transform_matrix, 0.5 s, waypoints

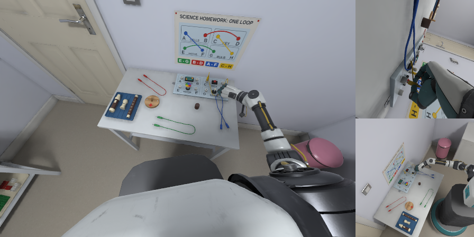R 583 -403 51, 90 -18 -39, 20 98 0, 1, tips 17 34 107, 19 54 109, 6 45 63, -10 43 56, -22 42 51. Base. Head -9 57. Camera 102 -16 637, 46 -8 -88, -16 -99 1
matrix: -0.380 0.195 0.904 0.583 0.074 0.981 -0.180 -0.403 -0.922 -0.001 -0.387 0.051; gripper: 0.001; thumb: 0.017 0.034 0.107; index: 0.019 0.054 0.109; middle: 0.006 0.045 0.063; ring: -0.010 0.043 0.056; little: -0.022 0.042 0.051
base: 0.000 0.000 0.000
head: -0.161 0.991

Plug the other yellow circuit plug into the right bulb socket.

matrix: -0.379 0.195 0.905 0.582 0.075 0.981 -0.180 -0.403 -0.922 -0.001 -0.387 0.050; gripper: 0.007; thumb: 0.017 0.031 0.106; index: 0.017 0.064 0.107; middle: 0.007 0.043 0.075; ring: -0.010 0.041 0.061; little: -0.021 0.039 0.056
